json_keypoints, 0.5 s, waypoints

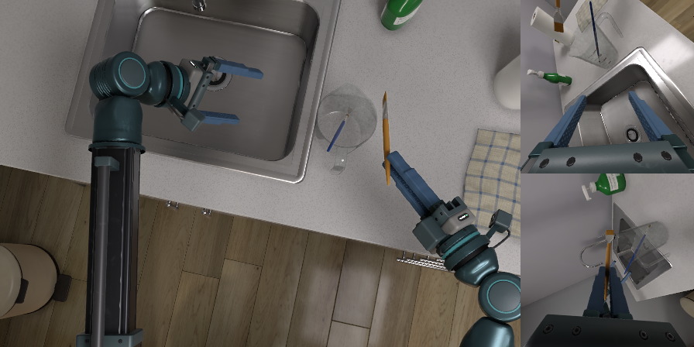R 710 -293 991, 85 44 -28, -41 25 -87, 7. L 863 -80 889, 1 -71 -70, -66 52 -54, 80. Camera 588 -87 1869, 14 -1 -99, -10 -99 -1
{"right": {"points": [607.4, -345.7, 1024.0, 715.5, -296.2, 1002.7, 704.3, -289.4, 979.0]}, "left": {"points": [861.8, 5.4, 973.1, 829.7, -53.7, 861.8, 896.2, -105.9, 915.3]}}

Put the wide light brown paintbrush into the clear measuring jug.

{"right": {"points": [628.0, -351.7, 1033.6, 729.8, -289.9, 1016.0, 718.6, -278.4, 1003.4]}, "left": {"points": [861.7, 5.3, 973.2, 829.7, -53.6, 861.9, 896.2, -105.9, 915.3]}}
